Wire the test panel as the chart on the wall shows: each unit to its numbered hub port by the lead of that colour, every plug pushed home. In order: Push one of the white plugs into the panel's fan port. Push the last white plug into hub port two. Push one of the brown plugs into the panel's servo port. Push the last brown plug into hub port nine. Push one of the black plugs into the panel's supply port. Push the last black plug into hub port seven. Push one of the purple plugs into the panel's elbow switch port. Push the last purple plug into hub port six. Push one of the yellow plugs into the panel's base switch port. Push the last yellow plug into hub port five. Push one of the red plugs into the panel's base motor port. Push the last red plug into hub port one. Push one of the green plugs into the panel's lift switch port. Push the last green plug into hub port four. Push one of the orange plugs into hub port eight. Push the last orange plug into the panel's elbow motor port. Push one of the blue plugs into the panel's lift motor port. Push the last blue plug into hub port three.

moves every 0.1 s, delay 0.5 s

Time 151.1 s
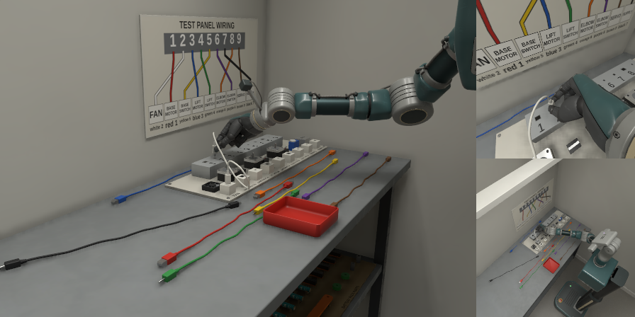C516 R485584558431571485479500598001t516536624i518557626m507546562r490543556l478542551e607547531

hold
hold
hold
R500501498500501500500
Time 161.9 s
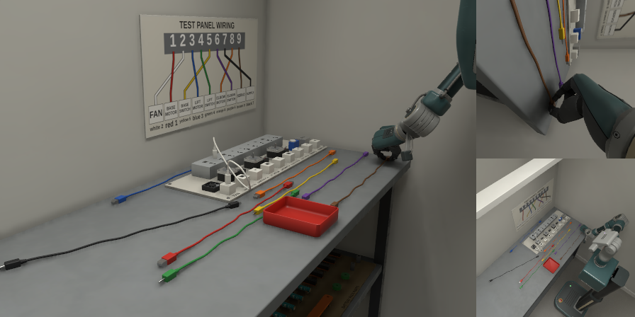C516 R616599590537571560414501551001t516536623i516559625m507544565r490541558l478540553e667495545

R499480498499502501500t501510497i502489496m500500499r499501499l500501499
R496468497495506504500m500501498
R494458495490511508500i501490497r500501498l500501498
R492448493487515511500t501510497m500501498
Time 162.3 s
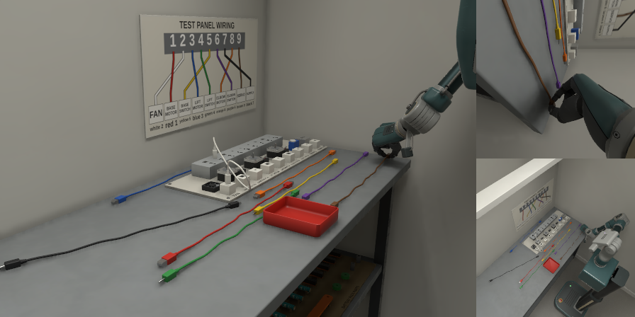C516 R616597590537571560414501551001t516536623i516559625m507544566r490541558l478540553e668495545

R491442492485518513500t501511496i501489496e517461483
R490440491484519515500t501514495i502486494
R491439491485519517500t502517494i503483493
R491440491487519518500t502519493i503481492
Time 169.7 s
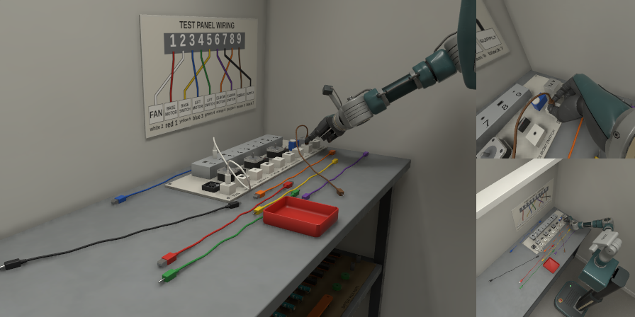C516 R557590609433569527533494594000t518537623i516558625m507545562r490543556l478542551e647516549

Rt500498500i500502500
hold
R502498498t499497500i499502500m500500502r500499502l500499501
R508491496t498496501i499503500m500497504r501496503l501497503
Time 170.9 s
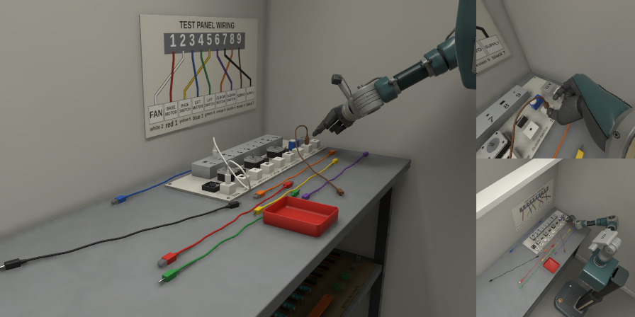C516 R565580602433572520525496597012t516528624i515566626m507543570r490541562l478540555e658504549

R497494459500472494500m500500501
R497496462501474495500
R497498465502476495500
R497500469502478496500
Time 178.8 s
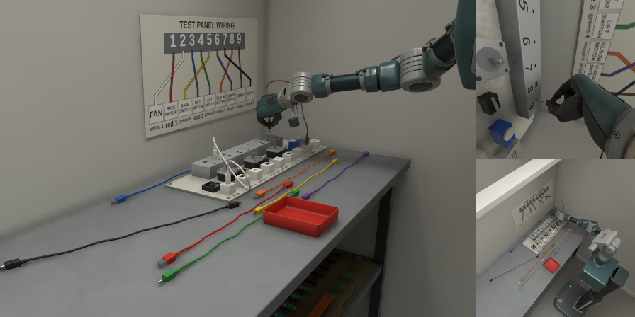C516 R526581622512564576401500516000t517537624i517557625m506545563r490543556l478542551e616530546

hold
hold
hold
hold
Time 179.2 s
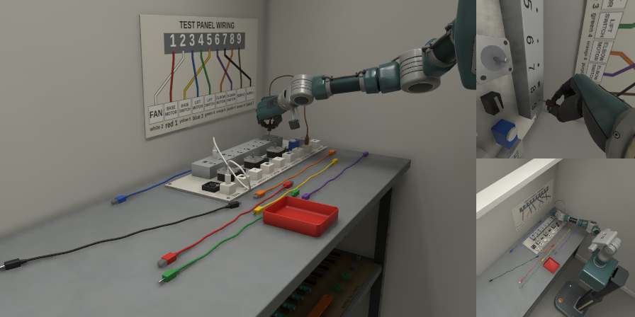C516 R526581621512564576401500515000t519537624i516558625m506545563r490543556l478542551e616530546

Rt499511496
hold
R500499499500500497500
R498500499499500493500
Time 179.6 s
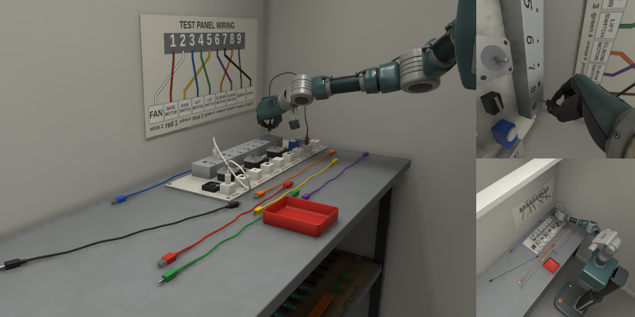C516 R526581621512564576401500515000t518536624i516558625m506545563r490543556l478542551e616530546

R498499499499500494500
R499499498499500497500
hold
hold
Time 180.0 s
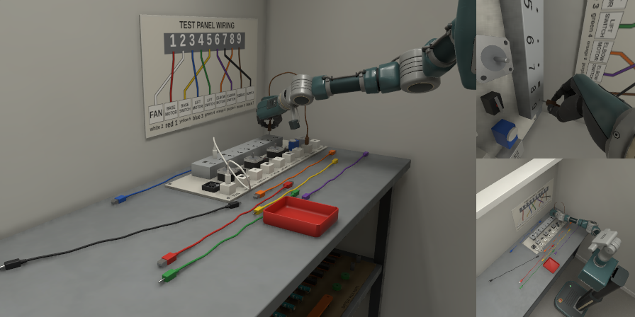C516 R526582621512564576401501515000t517536624i516558625m506545563r490543556l478542551e616530546

hold
hold
hold
R501499498501500503500
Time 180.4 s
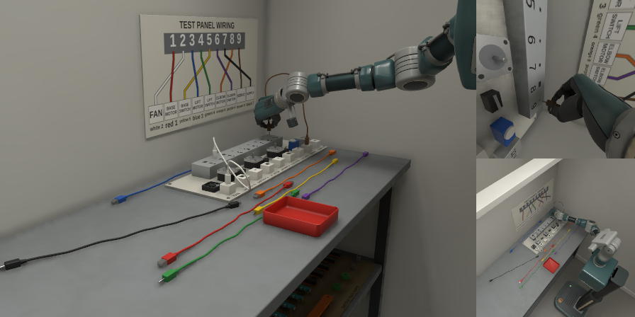C516 R525582622517564575401508515000t517536624i516558625m506545563r490543556l478542551e613528546

R502499498502500506500
R503499497502500507500
R502498497501500507500
hold
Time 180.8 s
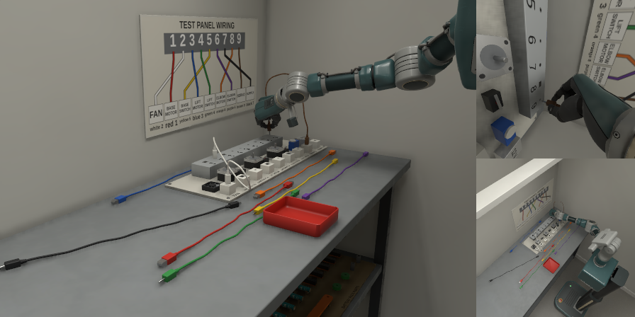C516 R526582622517564575401508515000t517536624i516558625m506545563r490543556l478542551e613528546

hold
Rt499510497i502488496
hold
hold
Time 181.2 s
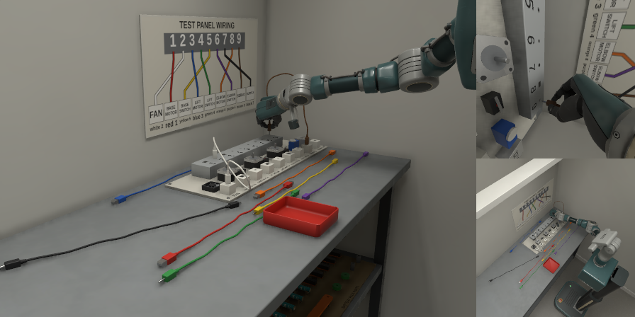C516 R526582621512564576401499516000t517536624i516558625m506545563r490543556l478542551e617531546

R500502499
R499506499501501499500
R499507499
R500506498500500499500
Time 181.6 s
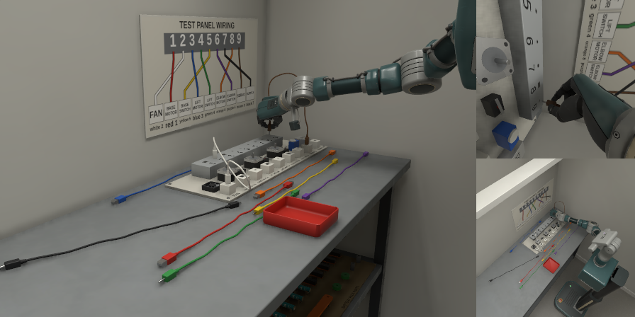C516 R526582621510564576401497516000t516536624i516558625m506545563r490543556l478542551e617531545

Rt503513496i502487495
R502503499t504515495i502484494
Rt505518493i503481492
Rt505520492i504479491
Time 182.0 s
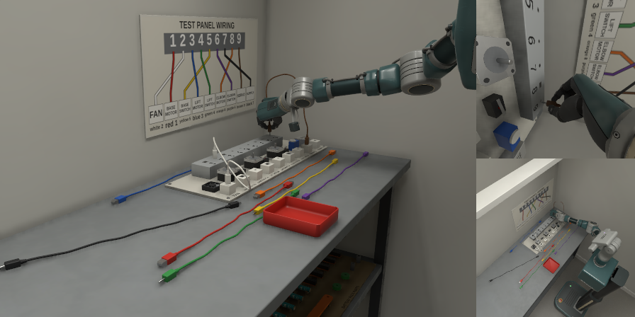C516 R526583621511564576401498516000t515536624i517558625m506545563r490543556l478542551e615532545

Rt503523490i504477489
Rt503525489i505474487
hold
hold
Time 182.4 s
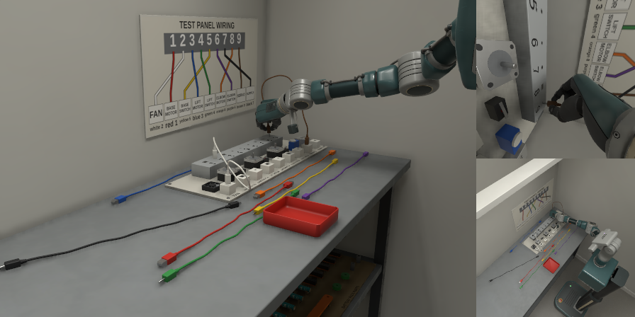C516 R525584621511564576401498516000t515536624i516558625m506545563r490543556l478542551e615532544

hold
R502502499t504523491i504476489
R502504499t503521492i503478490
R501505499t503519493i503480492
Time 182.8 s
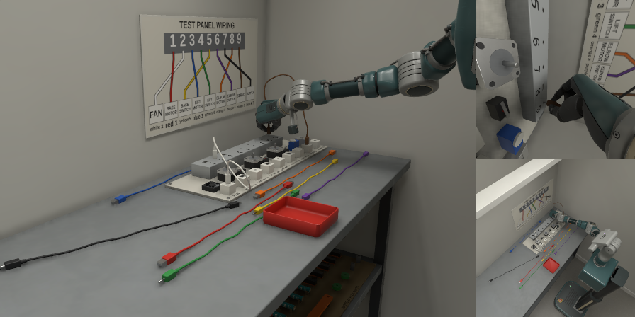C516 R525585621511564576401499516000t516537624i517558625m506545563r490543556l478542551e615532544

R501505499t503518493i503481492
Rt503517494
Rt504516494i503483493
hold
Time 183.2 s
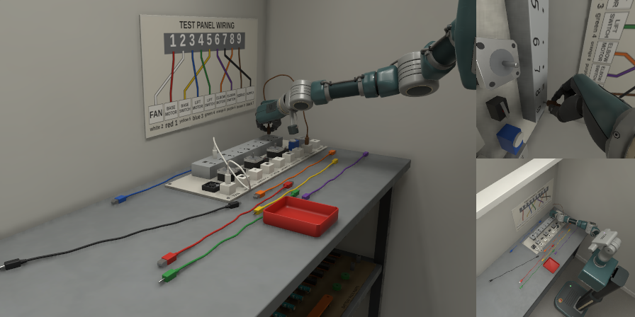C516 R526585621511564576401498516000t515537624i516558625m506545562r490543556l478542551e615532544

hold
R501504499500500500500t504518493i504482492
R502507499500500502500i504481492
R503509498501500503500i503481492
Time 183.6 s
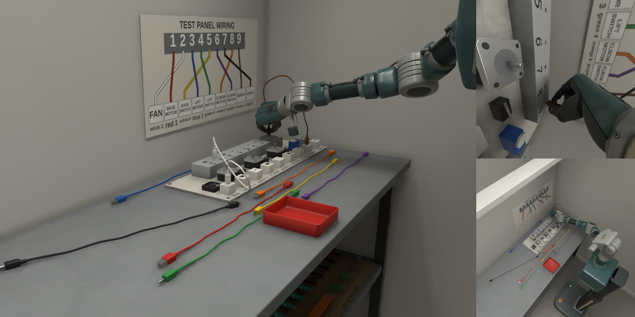C516 R526586621511564576401498516000t515537624i516558625m506545562r490543556l478542551e614533544

R503510498500500504500
R503510498500500503500
Rt508519493
R502508500
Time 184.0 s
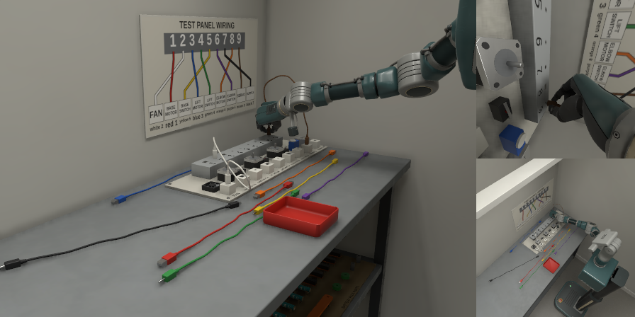C516 R525586622511564576401497516000t515536624i518557625m506545562r490543556l478542551e615533544

R502507500
R502507499
Rt509519493i503482493
hold
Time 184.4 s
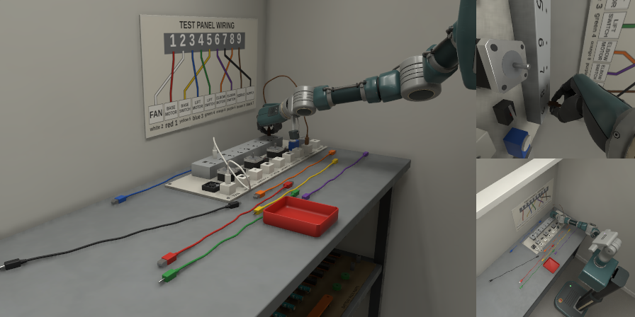C516 R526588621507563577402492516000t512537623i516557625m506545562r490543556l478542551e616535542

hold
Rt510519493
R502505500t506511497i502490497
R502501500t500501500i500499500
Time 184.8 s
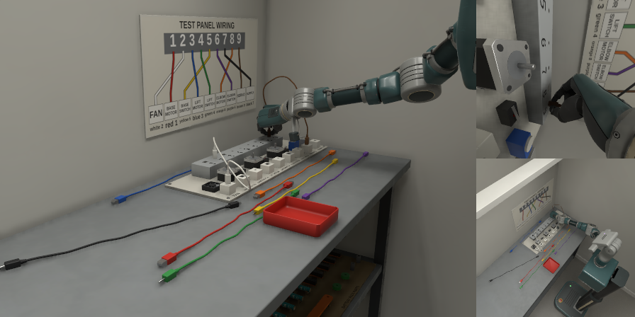C516 R526588621507563577402492516000t512536624i516557625m506545562r490543556l478542551e615536542

R502499500t500499500i500501500
R502497500t500498500i500501500
R501495499i500502500
R501496498t500498500i500502500
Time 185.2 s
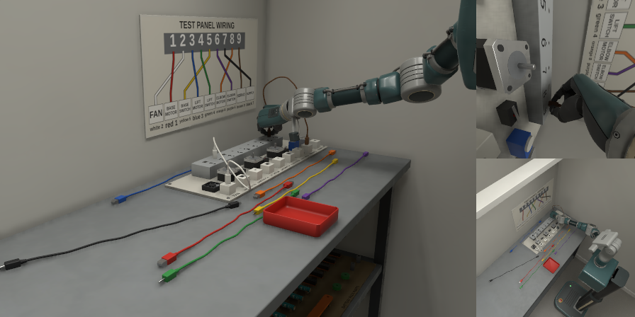C516 R526588621507563577402492516000t512537624i516557625m506545562r490543556l478542551e615535542

Rt500497500i499503500
hold
Rt500497500m500500501r500500501
R500496495t502496500i500503500m500500502r500499502l500500503
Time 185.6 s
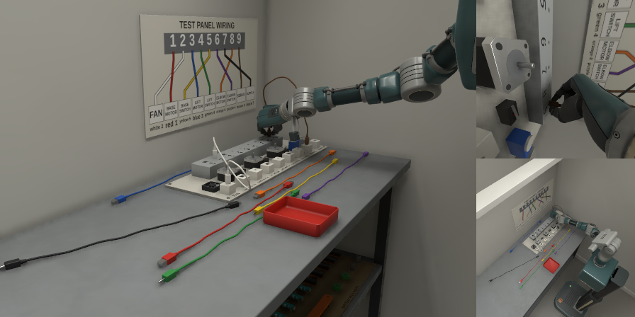C516 R526588622508564577402493516003t512534624i516560625m506545562r490543556l478542551e616535543

R498490487500500499500m500499507r500498506l501498505
R497482479500500498500m500499505r500499504l501497505
R496475470500500498500i500501500m500499508r500497504l501498504
R494470462499501498500t501499501r500498504l500500503
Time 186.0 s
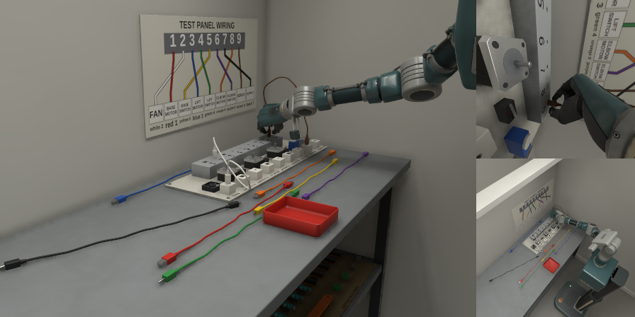C516 R526587622508564577402492516007t512532624i515563625m506545562r490543556l478542551e617535543

R492467455498502498500m500500505l500500502
R489469449497503498500l500500502
R487474446496505498500r500501501e488501499
R485479443494507499500r500501501e479504496
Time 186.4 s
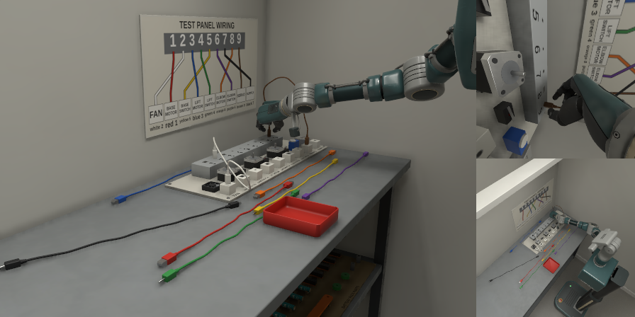C516 R525582615509563577401494516012t514528624i515566625m507544568r490541561l479539556e621534544

R484484442493509500500r500501501
R484488441492511500500
R483490441491511501500r500500501
R483492440492511503500
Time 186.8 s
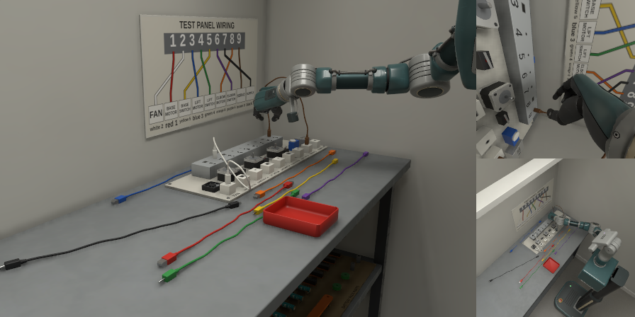C516 R522569595513566574402497519012t515527625i515566625m507543574r490539564l478539559e620533544

R484496440492512503500
R484501440492512503500e463511475
R484505442493512504500
R485510443493511504500
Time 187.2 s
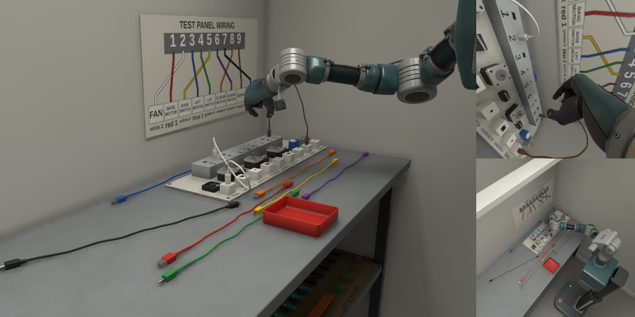C516 R515563570522574564405500532012t515527625i515566625m507543574r490540565l478539559e607538539

R485515443493511504500
R486519444493511505500
R486521445493511505500
R487521446494511505500e480510464
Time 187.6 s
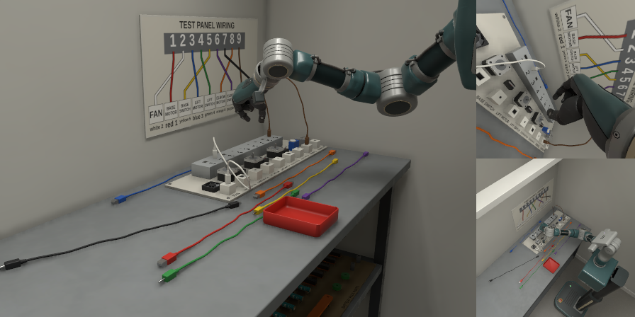C516 R508563544528582550412500548012t515527625i515566625m507543574r490540566l478539559e592544528

R487521448494511506500
R488520454495510506500
R491520462496508505500
R495519474497506504500e494500487
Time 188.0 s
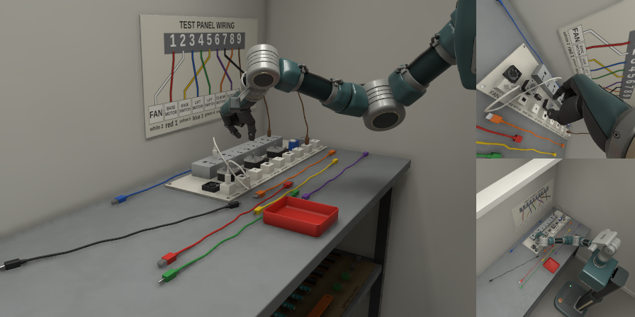C516 R502570519529589536422500562012t515527625i515566625m507543574r490540566l478539559e582550511

R498516488497504503500e497497500
R500512498498503502500
hold
hold
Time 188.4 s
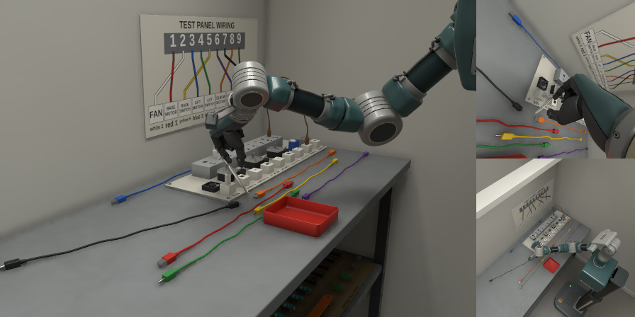C516 R496580498526593524433500574012t515527625i515566625m507543574r490540566l478539559e576554497

hold
hold
hold
R500504498503500497500e493494502
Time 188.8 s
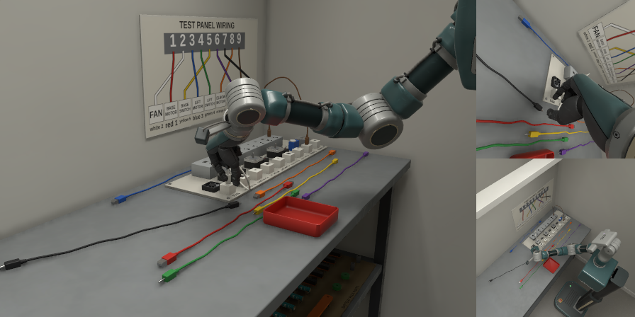C516 R495586493524595519437500578013t515527625i515566625m507543574r490540566l478539559e576554496

R500509498506500493500e486488502
R499513497508501489500e479483498
R499518496510502487500e474480491
R499521497511502486500e474481484
R500521497510502488500e477483479
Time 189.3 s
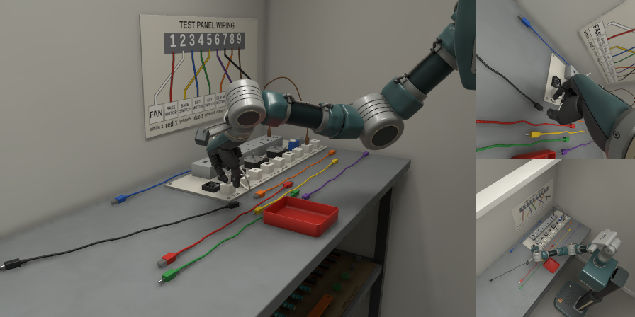C516 R495586493524595520437500578013t515527625i515566625m507543574r490540566l478539559e575553497

R500517498506501492500e485488484
R501513499e492493492
R502508500e497498498
Re498499500
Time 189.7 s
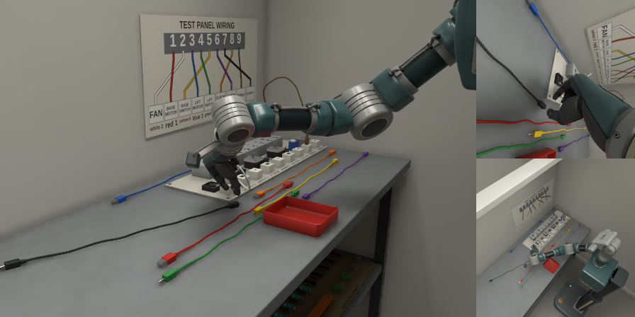C516 R495593493541586531439500579013t515527625i515566625m507543574r490540566l478539559e565545493

R501502500500500500500i500501500
Rt501500499
hold
R501501500t501504499i500498500
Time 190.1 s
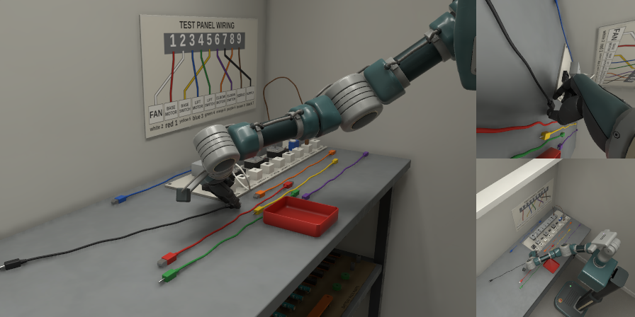C516 R495600492550578537440500580012t514527625i515566625m507543574r490540566l478539559e560542489

R502500500t501504500i500497500
R502498500i500496500e499498505
R502498500t500503500i500496500
Rt500503500i500496500
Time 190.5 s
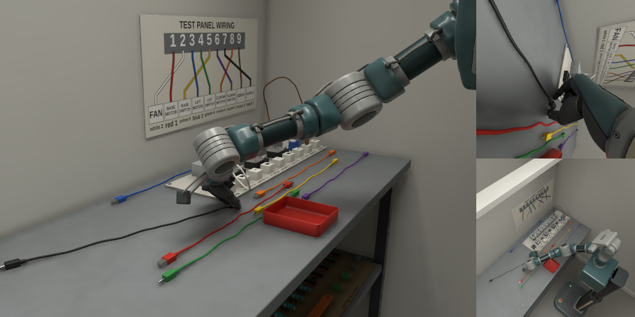C516 R495600492550578537440500580012t514527624i515566625m507543574r490540566l478539559e560541489

Rt500503500i500496500
Rt500503500i500496500
Rt500503500i500496500
Rt500501500i500501500
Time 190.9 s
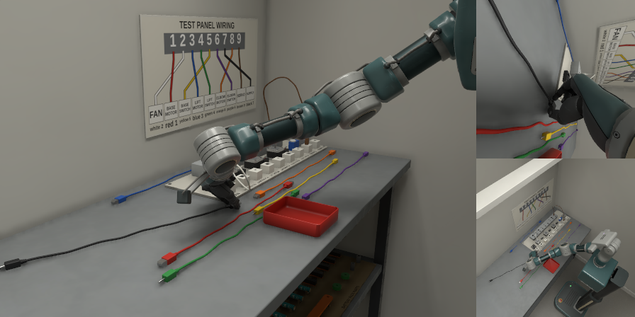C516 R496600493550579537440500580007t515531624i515562625m507543574r490540566l478539559e560541490

Rt501503499i501496499
R501499499t501508498i502491497m500500497r500500497l501500498
R501495499t501512496i502487495
R501491500m500500497r500500497l501501497e497494505
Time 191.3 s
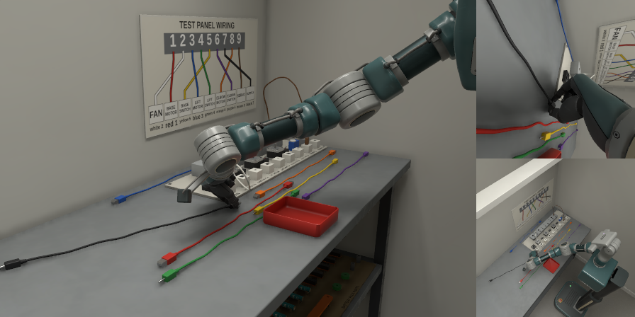C516 R496600493550579537440500580002t515534624i516559626m507543574r490540566l478539559e560541490

R501493500t501512496m500500497r500500497
Ri502489496m500500497r500500497l501500498
R500499499m500500497r500500497l500500498
Rm500500497r500500497l500500498
R500497499
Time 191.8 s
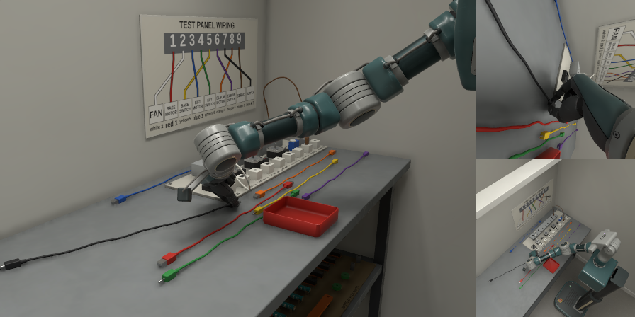C516 R496598493550579537440500580000t515535624i516557625m507544571r490540563l479540557e560540491

R501490499500500501500m500500497r500501497l500501498e498495507
R501481499499499503500e497489517
R502469500495499507500m500500497l500501498e499482532
R503458500491498511500e502476543
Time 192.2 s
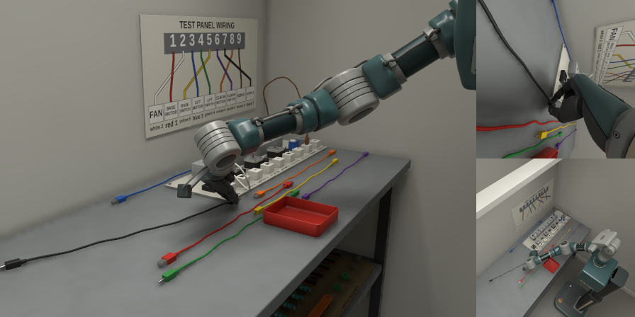C516 R496597493550579537440500580000t515535624i516557625m507544568r490540560l479540554e559539492

R504450500488497514500m500501498r499501499e509478545
R505445499486497516500e515484541
R504443499485497517500e516482539
R504443499485496517500r500502499l500501499e514472540
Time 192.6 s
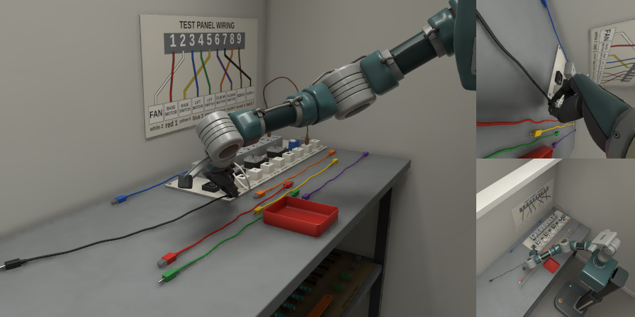C516 R495589492545582535439499579000t515535624i516557625m507544565r490541557l478541552e559535500

R503443499485496517500e515470537
R503443499484497516500e518479530
R503444499483497516500e520489524
R503445499484496516500e520493521
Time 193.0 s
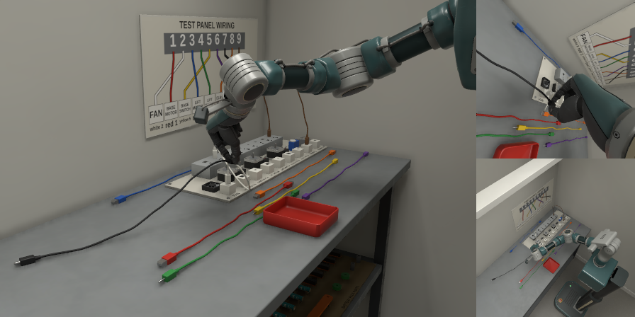C516 R496567492522596519435500576001t515535624i516557625m507545563r490541557l478541552e565526519

R503445499484496516500e519495518
R503445499483496516500e518496515
R503446499483496516500e517497513
R504447500483496515500e517499512
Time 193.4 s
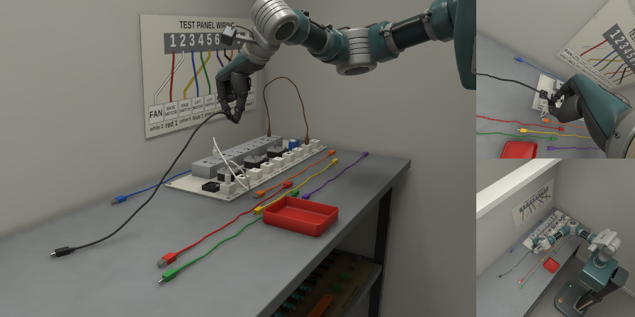C516 R497542491496600496431500572001t515535624i516557625m507545563r490543556l478542551e572517532

R510448502483494514500e519499512
R517451505484492513500
R527458511487489510500
R536465515491487507500
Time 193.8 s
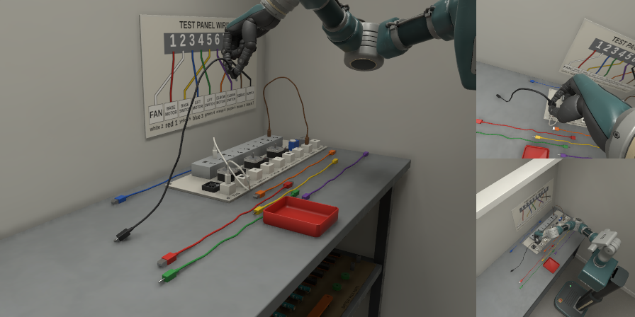C516 R497518490473592471426500568001t515535624i516557625m507545563r490543556l478542551e580515539

R542475518494485504500
R546483520497484501500
R547487520499483500500t503512496
R547488520499483500500
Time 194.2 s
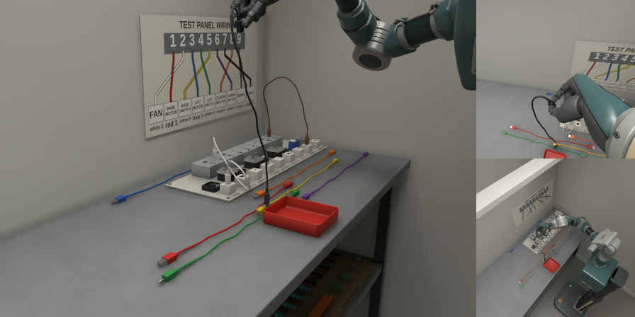C516 R504496493462576448419500558001t515535624i516557625m507545563r490543556l478542551e590515545

R548489521499484499500
R548490521500484499500
R548491521500484500500e530502500
R547495523501485499500
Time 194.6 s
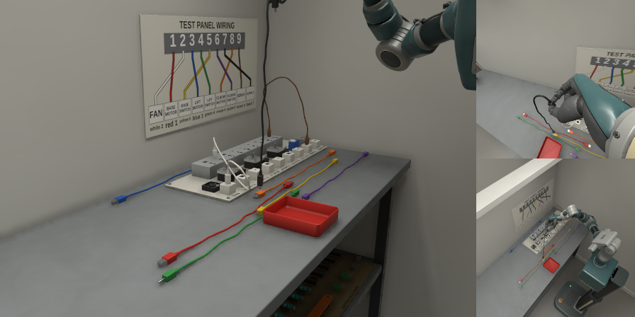C516 R524487501473572436408499538001t515535624i516557625m507545563r490543556l478542551e608515551

R545505525502487499500
R542515527502491499500
R536526528504496499500
R529535528505500498500e532521486
